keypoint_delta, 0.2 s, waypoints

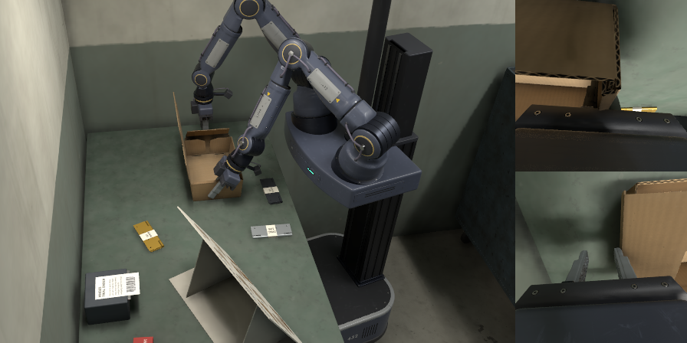R -143 1222 1744, 0 100 0, 22 0 -98, 42. L -99 1279 1460, -55 83 -11, 19 0 -98, 9. Base. Camera 1307, 3 63 78, 100 -4 0

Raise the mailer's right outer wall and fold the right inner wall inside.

R500499500499500504501500495 L501508502493496506496496489 B500500500
